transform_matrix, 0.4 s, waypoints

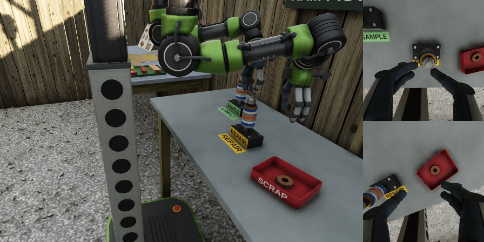R 394 -274 228, 0 -2 -100, -25 -97 2, 69, tips 0 -44 146, 12 43 146, -12 42 147. L 394 -50 224, 0 0 -100, -2 -100 0, 27, tips 0 22 144, 12 -19 145, -12 -25 147. Base. Camera -107 -808 520, 25 86 -45, 96 -27 2
right matrix: 0.967 -0.254 -0.001 0.394 -0.254 -0.967 -0.018 -0.274 0.003 0.018 -1.000 0.228; gripper: 0.069; thumb: 0.000 -0.044 0.146; index: 0.012 0.043 0.146; middle: -0.012 0.042 0.147
left matrix: 1.000 -0.016 0.000 0.394 -0.016 -1.000 0.003 -0.050 0.000 -0.003 -1.000 0.224; gripper: 0.027; thumb: 0.000 0.022 0.144; index: 0.012 -0.019 0.145; middle: -0.012 -0.025 0.147
base: 0.000 0.000 0.000

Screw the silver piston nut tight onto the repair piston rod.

right matrix: 0.967 -0.254 0.003 0.396 -0.254 -0.967 -0.012 -0.274 0.006 0.011 -1.000 0.227; index: 0.012 0.043 0.147; middle: -0.012 0.043 0.147
left matrix: 1.000 -0.014 -0.003 0.395 -0.014 -1.000 0.006 0.042 -0.003 -0.006 -1.000 0.243; gripper: 0.069; thumb: 0.000 0.043 0.145; index: 0.012 -0.042 0.146; middle: -0.012 -0.043 0.147
base: 0.000 0.000 -0.001
